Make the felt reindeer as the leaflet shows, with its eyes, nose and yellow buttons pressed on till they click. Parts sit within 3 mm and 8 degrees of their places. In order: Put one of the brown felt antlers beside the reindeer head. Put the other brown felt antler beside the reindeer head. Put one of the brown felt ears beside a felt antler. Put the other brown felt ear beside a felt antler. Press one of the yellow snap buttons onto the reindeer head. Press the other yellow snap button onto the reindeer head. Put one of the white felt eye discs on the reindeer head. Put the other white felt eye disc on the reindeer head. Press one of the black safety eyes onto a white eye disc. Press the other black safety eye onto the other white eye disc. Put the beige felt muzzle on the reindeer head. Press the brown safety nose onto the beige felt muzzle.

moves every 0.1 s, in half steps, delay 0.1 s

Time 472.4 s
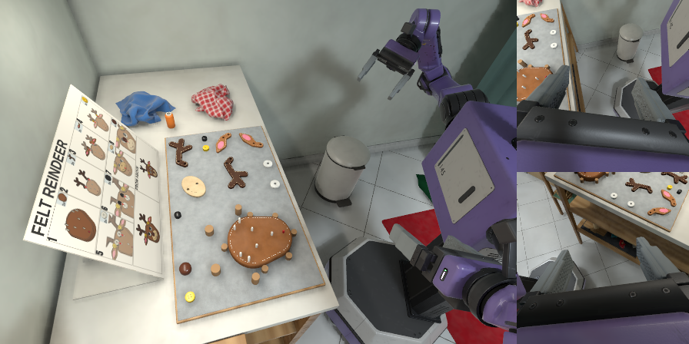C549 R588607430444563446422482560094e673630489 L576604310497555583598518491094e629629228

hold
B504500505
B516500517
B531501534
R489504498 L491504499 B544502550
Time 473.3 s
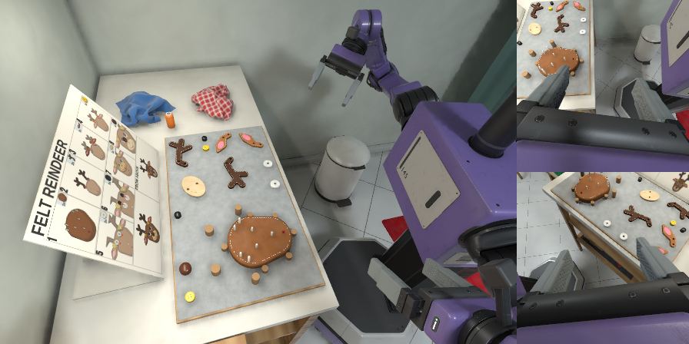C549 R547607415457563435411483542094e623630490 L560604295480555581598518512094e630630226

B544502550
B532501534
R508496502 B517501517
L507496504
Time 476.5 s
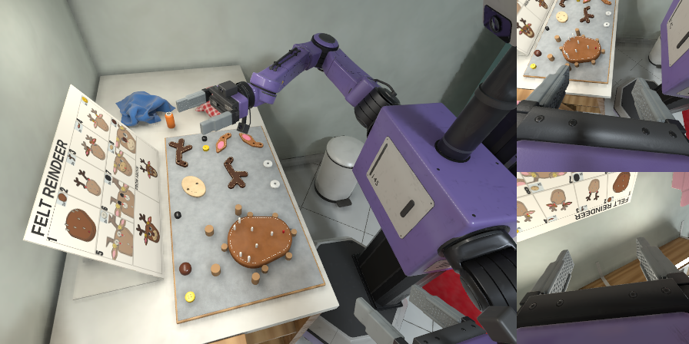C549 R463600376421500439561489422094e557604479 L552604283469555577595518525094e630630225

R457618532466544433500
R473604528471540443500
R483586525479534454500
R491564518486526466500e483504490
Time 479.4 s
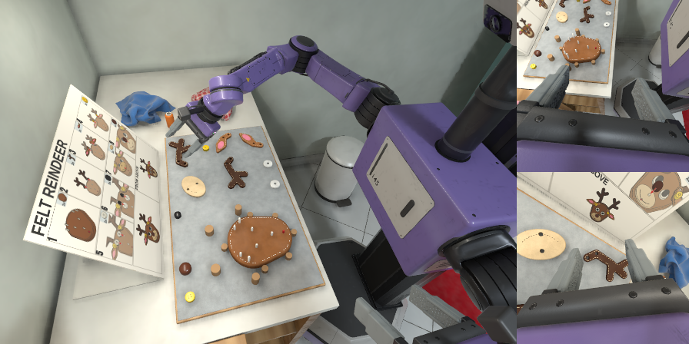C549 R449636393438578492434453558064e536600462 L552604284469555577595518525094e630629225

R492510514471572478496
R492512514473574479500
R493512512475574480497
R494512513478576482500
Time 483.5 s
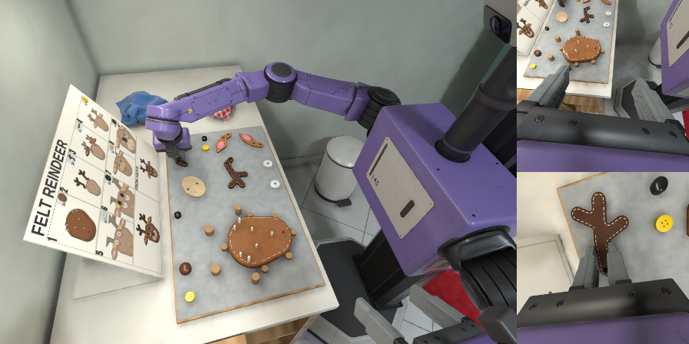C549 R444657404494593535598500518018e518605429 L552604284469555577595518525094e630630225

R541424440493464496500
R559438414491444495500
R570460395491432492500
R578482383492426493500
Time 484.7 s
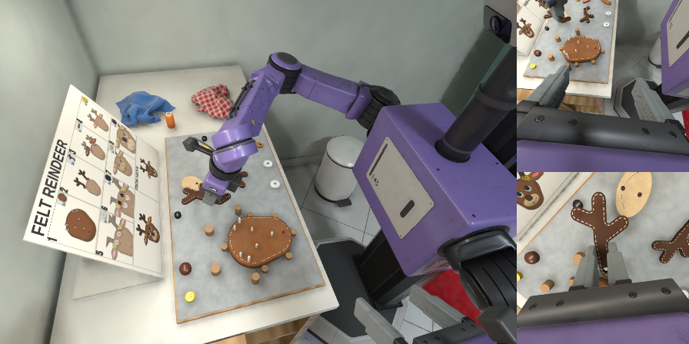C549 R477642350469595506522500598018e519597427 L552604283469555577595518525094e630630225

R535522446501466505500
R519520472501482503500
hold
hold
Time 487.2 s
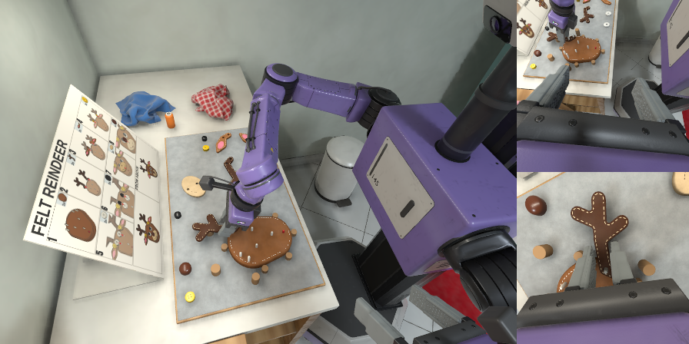C549 R485653337464593498495500600025e518602422 L552604283469555577595518525094e630630225

R500490500
R500468500
R500456512502486497500
R498464534506464490500
R499482556510442487503
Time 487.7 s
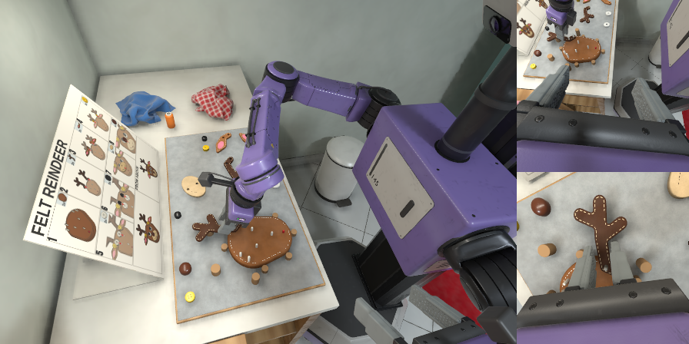C549 R485649338465594498493499600025e518600422 L552604283469555577595518525094e630630225

R496494568509430485500
R499502572509424485500
R499504572507422485500
R499506572505420489500
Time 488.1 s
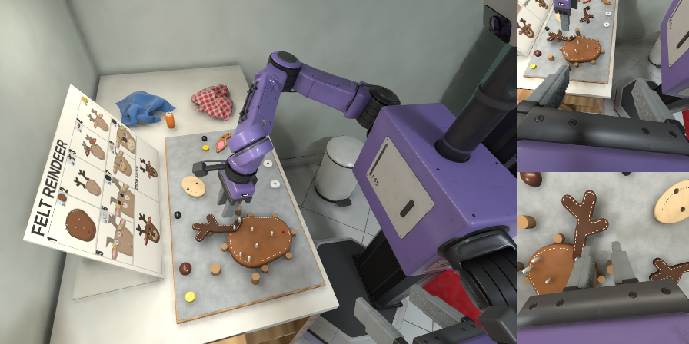C549 R485646349475597492454496589028e521599435 L552604284469555577595518525094e630630225

R498506573502422489500
R499506572499420490500
R499506572496420491503
R499506572494420494500e529518557
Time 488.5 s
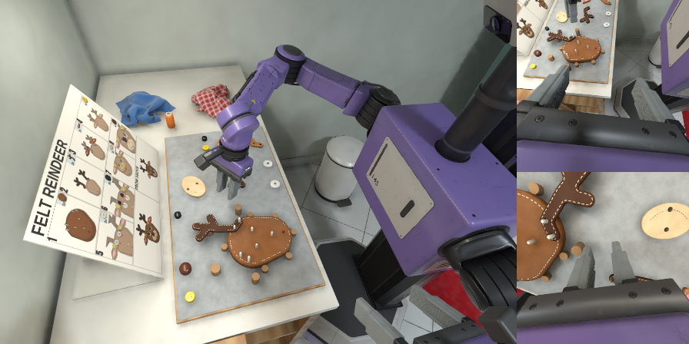C549 R485648362488598484417499555028e526600448 L552604284469555577595518525094e630630225

R499506572491422495500
R499506572489422495500
R498508573488422497500
R500510570484424500500
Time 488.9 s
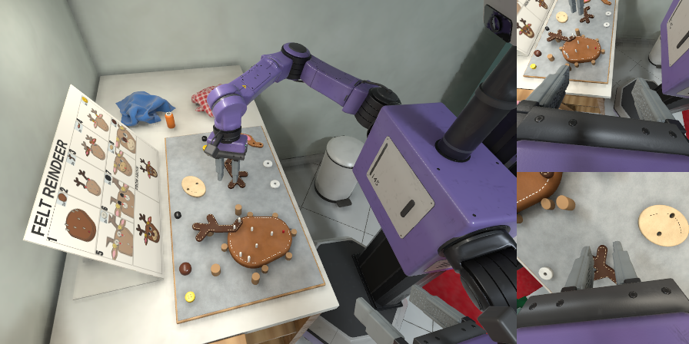C549 R485649375502597477400504508031e532603458 L552604284469555577595518525094e630630225

R498512564483428501500
R499516556483440501500
R497520543487454502500
R500518528493472500500
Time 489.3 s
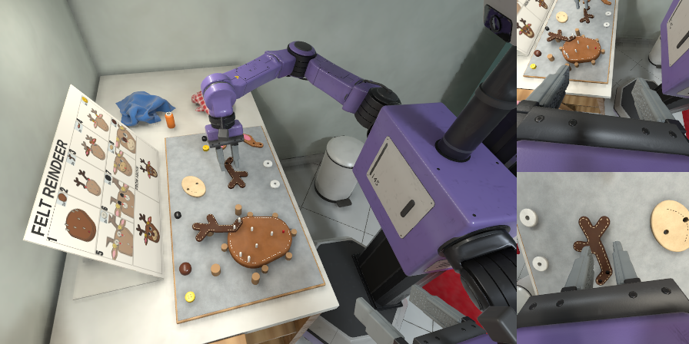C549 R485651387513594470407502464031e537605464 L552604284469555577595518525094e630630225

R500512512497486501500
hold
R500500500500498500500
hold
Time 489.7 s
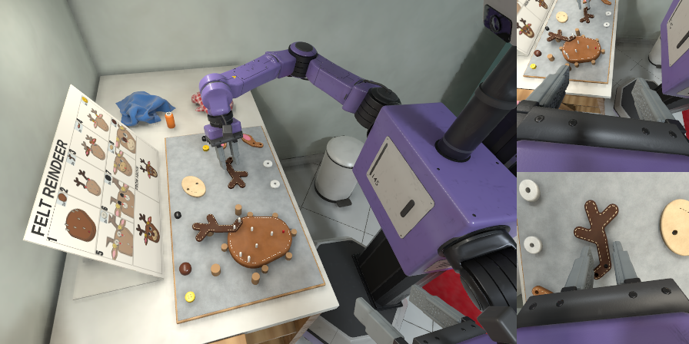C549 R485653391517594469412500452031e538606465 L552604283469555577595518525094e630629225

hold
R500500500
R500506500
R502518501
R501526503501500498497
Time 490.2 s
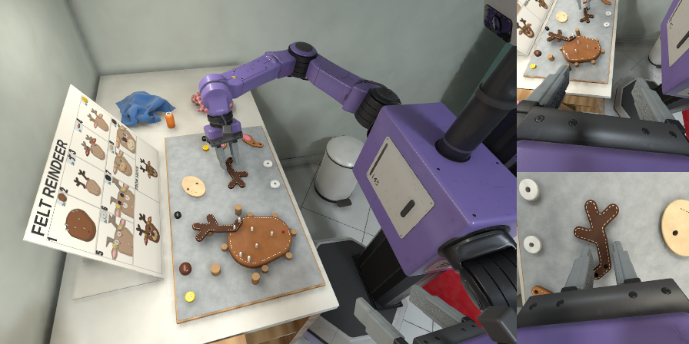C549 R485654391517593469412500452031e538606465 L552604283469555577595518525094e630629225

R501526503
R500518500
hold
hold
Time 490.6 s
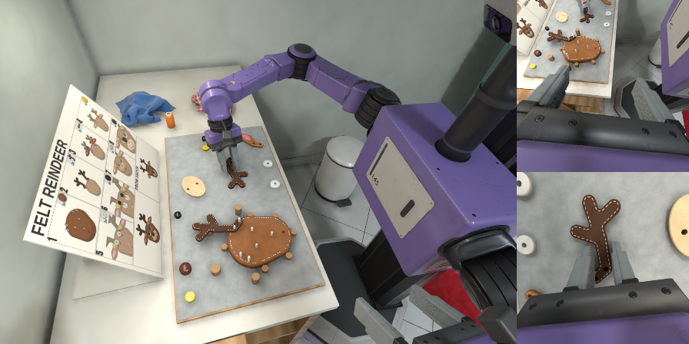C549 R486658391518593469412501452028e538607465 L552604284469555577595518525094e630629225

hold
R500500500499500502472
hold
hold
hold
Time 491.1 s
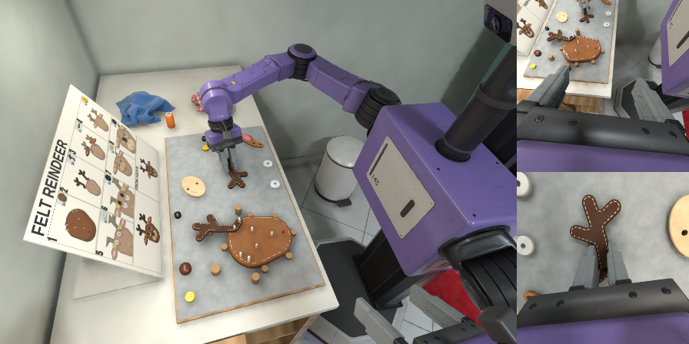C549 R486658391517593469412500452018e538607466 L552604283469555577595518525094e630629225

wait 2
R501478498503502499500
R500456493503506499500
R501434471504518500500
R505426445507534500500
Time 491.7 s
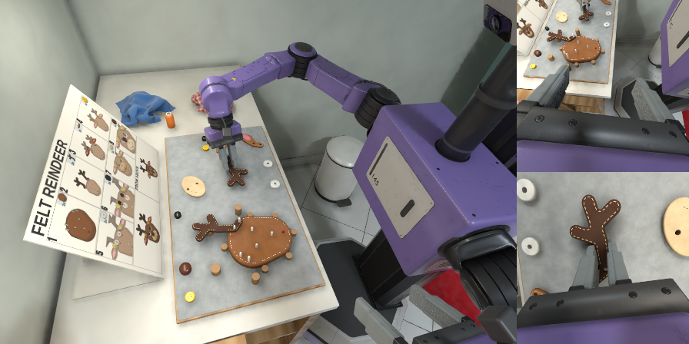C549 R485653390516594470411501454018e538606465 L552604284469555577595518525094e630629225

R509436416512550500500e472478462
R509456396513564501500e462482447
R509478384512572503500e457490436
R511490381510574503500e458486430
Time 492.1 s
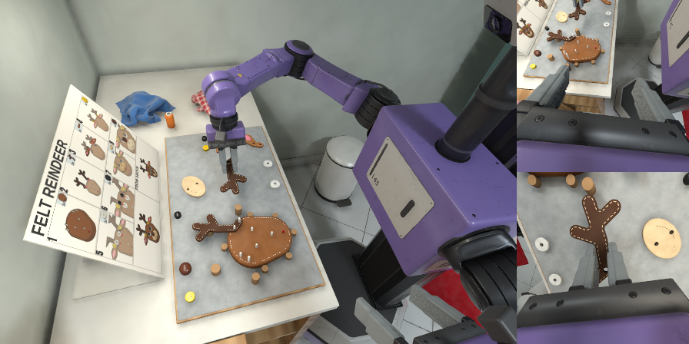C549 R486643375507596473401503485018e533602459 L552604284469555577595518525094e630630225

R511498381506576506500e460490427
R511500381503576507500
R511500381500576507500
R511502381498576508500
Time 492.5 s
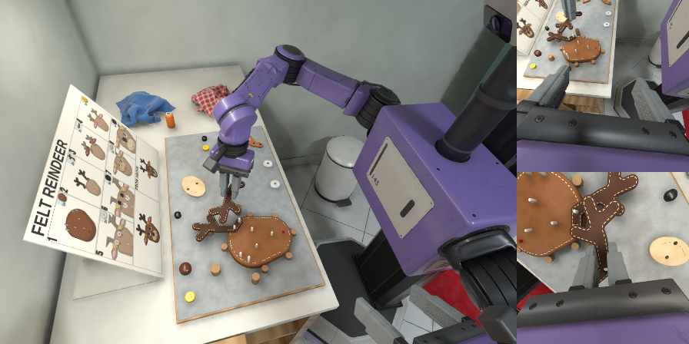C549 R488642353492597477405500533018e525599445 L552604284469555577595518525094e630629225

R511502381493576508500
R510502382492574509500
R509506389490570508500
R509510400490562508500
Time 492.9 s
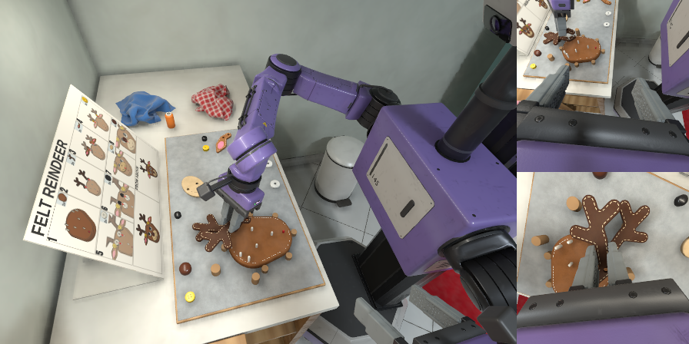C549 R490643331478596482431498572018e519597426 L552604284469555577595518525094e630629225

R506518424490548508500
R502522450491532506500
R500518477495516504500
hold
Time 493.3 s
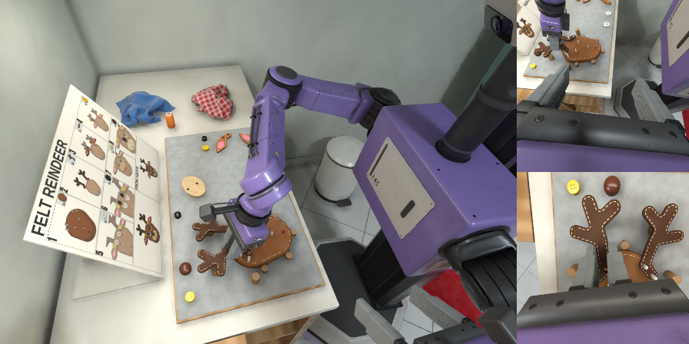C549 R490646318469594484454500589018e518598411 L552604283469555577595518525094e630629225

R500502500500502500500
R500500500
hold
hold
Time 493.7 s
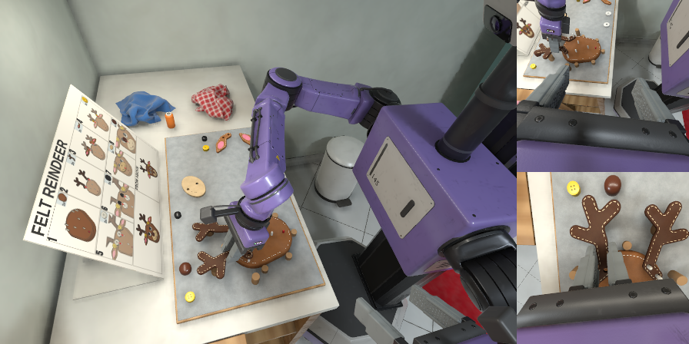C549 R490646317469594485455500589018e518598410 L552604283469555577595518525094e630630225

R500502500
R500506500
R500510500500498500500
R500512500
R500514500
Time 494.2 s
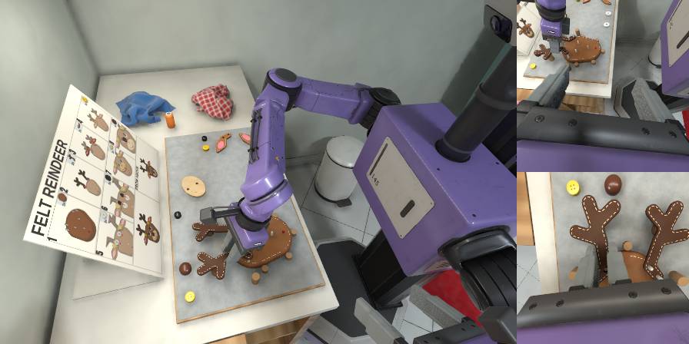C549 R490647317469594485455500589018e518599409 L552604283469555577595518525094e630630225

R500514500
R500514500
R499514502
R499514502
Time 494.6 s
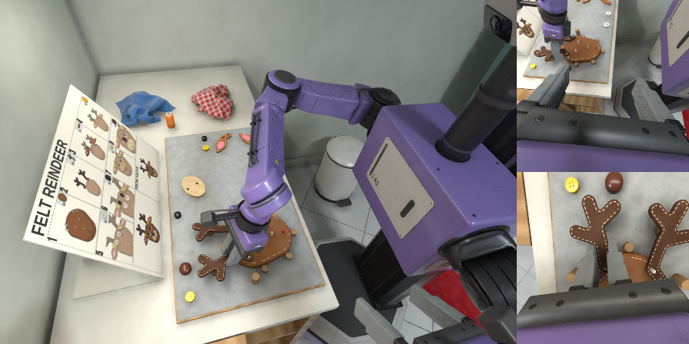C549 R490650317469594484454500589018e518600409 L552604283469555577595518525094e630630225

R499512502
R500512500
R500512500
hold
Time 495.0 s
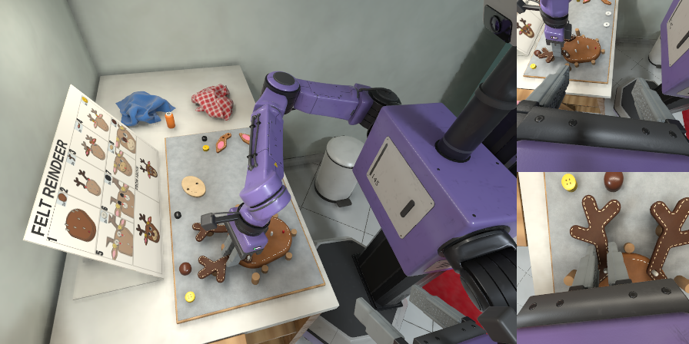C549 R490652317469594484455500589018e517601410 L552604283469555577595518525094e630630225

hold
R502504501
hold
hold
R500500500500500500500
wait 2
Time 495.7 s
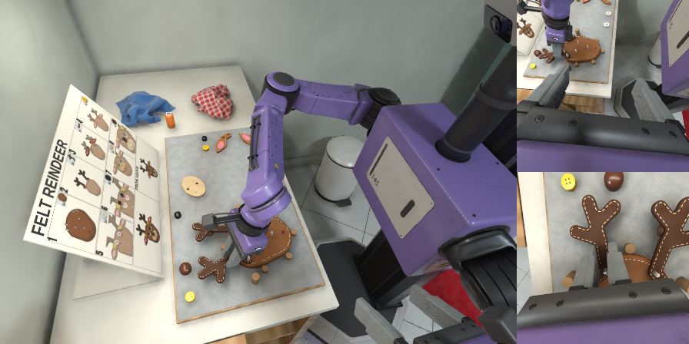C549 R490653317468593484455500589018e517602410 L552604283469555577595518525094e630630225

hold
R500500500500500500510
R500500500500500500507
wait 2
R500498500
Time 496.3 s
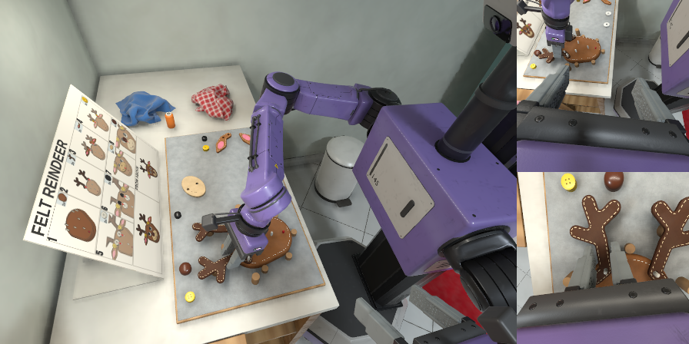C549 R490653317468593484455500589025e517602410 L552604283469555577595518525094e630630225

R502482501501500498500
R500460504501502498503
R494458536498522492500
R486472581498548485505
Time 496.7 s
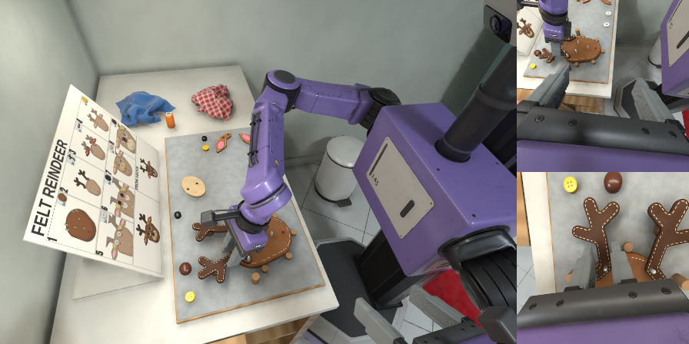C549 R490648318469594484456500590028e518600410 L552604283469555577595518525094e630630225

R482490615496568479500
R479498632496578479503
R478504636498582480500
R479506639501584482503
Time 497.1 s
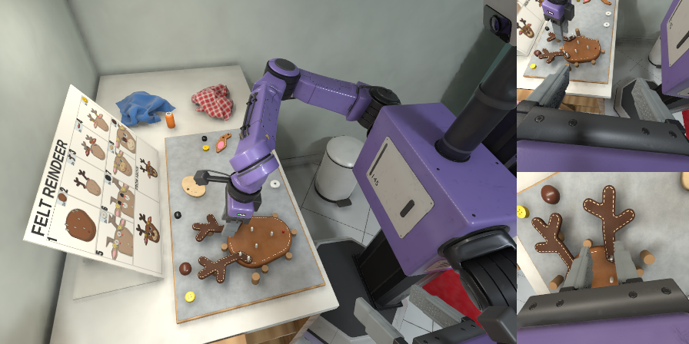C549 R487646338475597493496506600034e518598422 L552604284469555577595518525094e630630225

R479508639505586484500
R477508638506586487503
R477508638506586490500
R478506636509586494503
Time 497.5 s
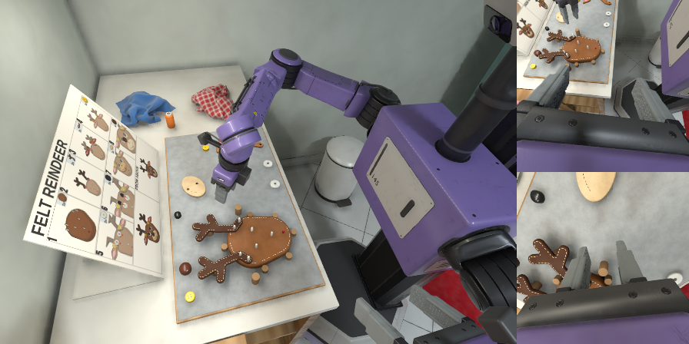C549 R484648363484599505548503588040e522599438 L552604283469555577595518525094e630630225

R480506637510586495500
R480506637514586497503
R477506638514584499500e530506555
R477506638515584502503
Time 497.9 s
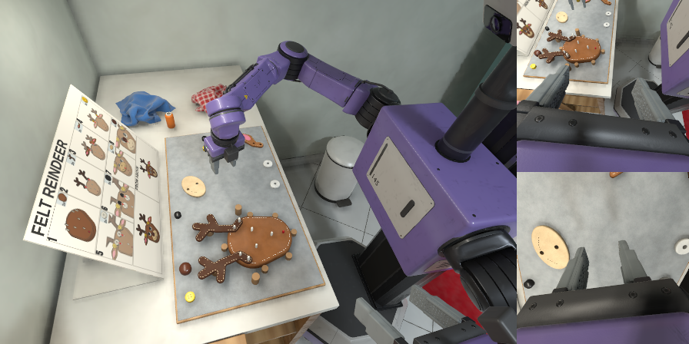C549 R481649388493598517586498550046e527599450 L552604283469555577595518525094e630630225

R477510634516580505500
R481514624517576506500
R486518601517562506500
R489522573513544506500
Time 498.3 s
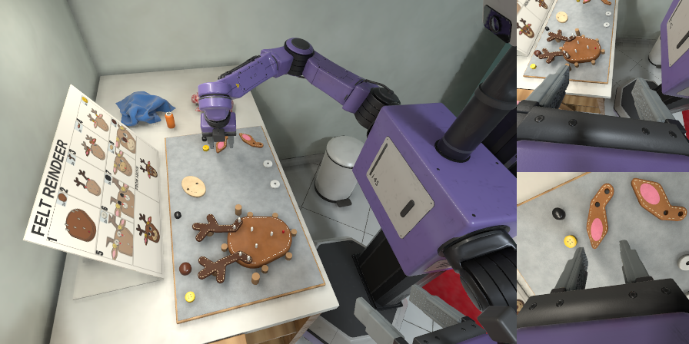C549 R477651412501596527600498503049e533600459 L552604284469555577595518525094e630630225

R493518543510526503500
hold
R499504506
hold
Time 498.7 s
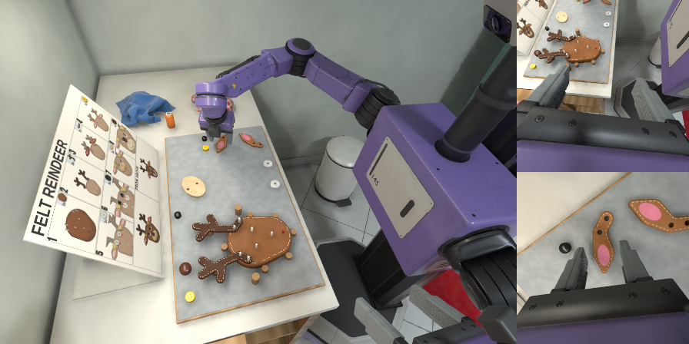C549 R476653419504595531599500487049e534601461 L552604284469555577595518525094e630630225

hold
R500512500
R500522500499498502496
R500526500
R500522500
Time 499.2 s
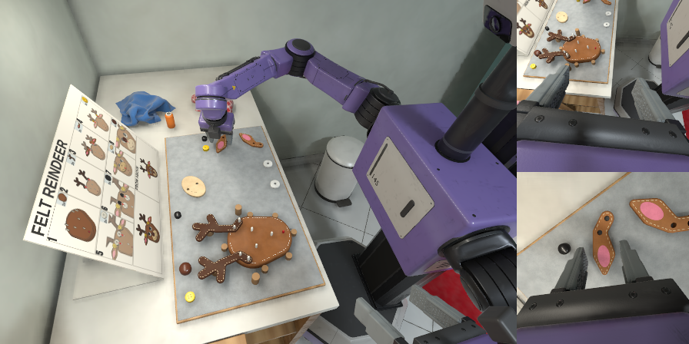C549 R476655419504595532599500488045e534602461 L552604283469555577595518525094e630630225

R500514500
hold
hold
R500500500500500500460
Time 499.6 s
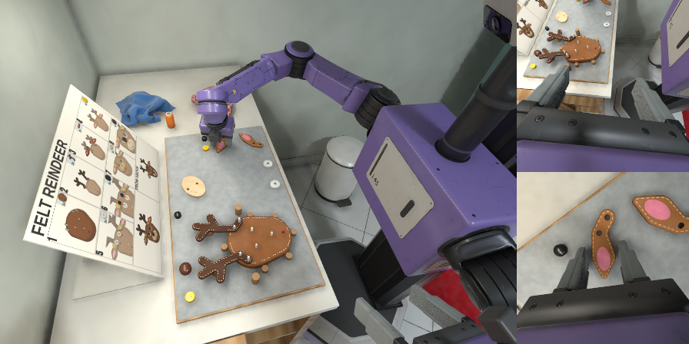C549 R476658419503595531599500488045e534604461 L552604283469555577595518525094e630630225

R500500500500500500460
R500500500500500500460
hold
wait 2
R501476498499496497500
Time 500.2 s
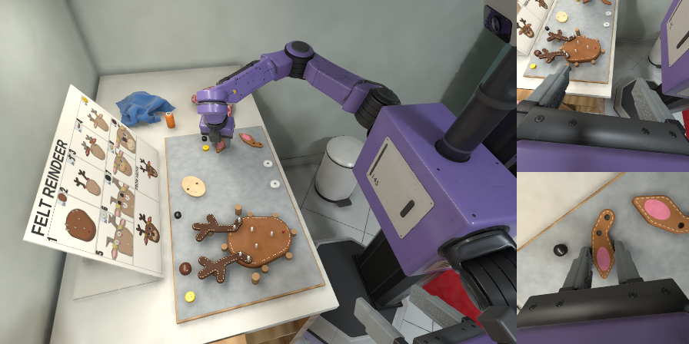C549 R476658419503595531599500488035e534604461 L552604283469555577595518525094e630630225

R502454492498490496500
R506436475492470490500
R512436461489450484500
R514448450485432482500
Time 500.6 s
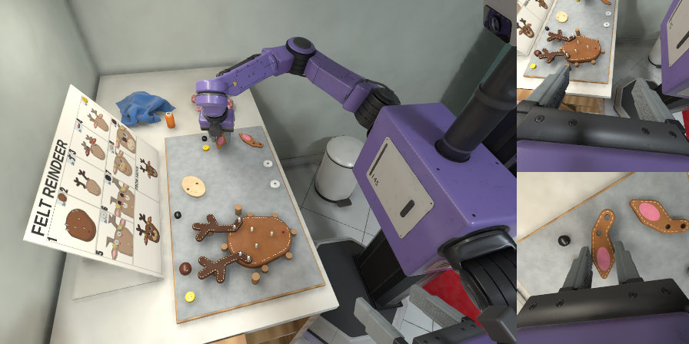C549 R477650417503596529600496500035e534601461 L552604284469555577595518525094e630630225

R514462446484426481500
R515476444481422481500
R515484444481422481500
R518490443482420484500
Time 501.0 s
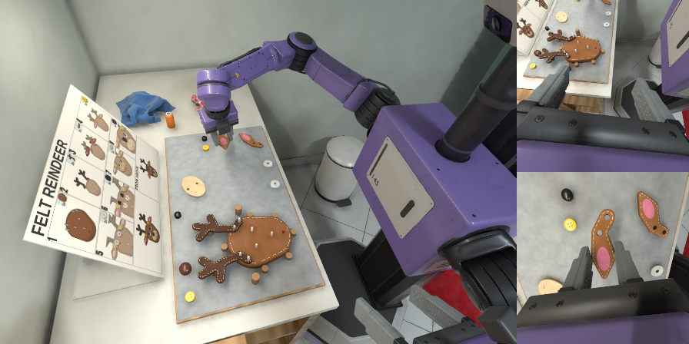C549 R479643407504598520588487546035e534596458 L552604283469555577595518525094e630630225

R516494442482420487500
R515496444481420489500
R515498444480422490500
R515500444481422493500e491512492
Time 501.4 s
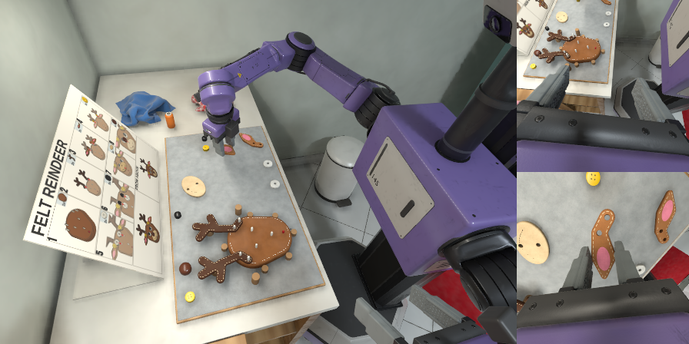C549 R482642396504599511552488584035e532595456 L552604283469555577595518525094e630630225

R515502444481420496500
R515500444480420498500
R516500442480420498500
R516500442481420500500
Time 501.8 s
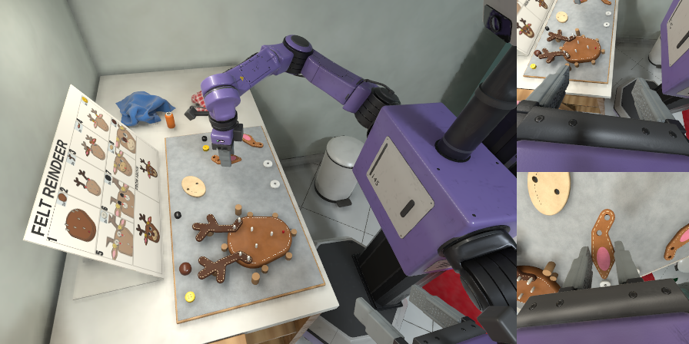C549 R485642386504600501504499600035e530596454 L552604284469555577595518525094e630629225

R517500445480420502500
R517498445481420505500
R517498445481420505500
R516500442481420507500
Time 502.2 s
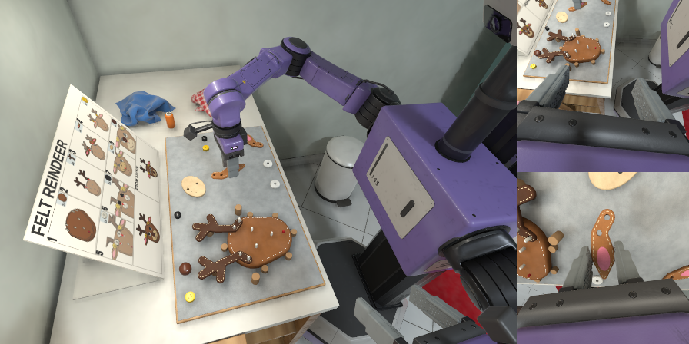C549 R487642375504600492454509588035e529597452 L552604284469555577595518525094e630630225

R514500443480422509500
R516500442478422513500
R515502444480422514500
R515502444479422515500
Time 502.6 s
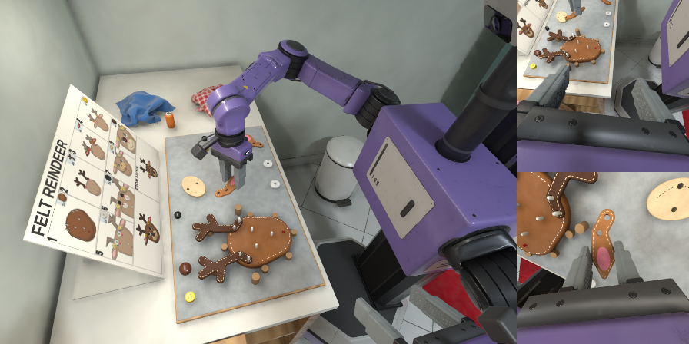C549 R490642364504598482417513554035e527598449 L552604283469555577595518525094e630629225

R515504444481422516500
R516506447480428518500
R515510453482434517500e489520484
R511514462486448515500
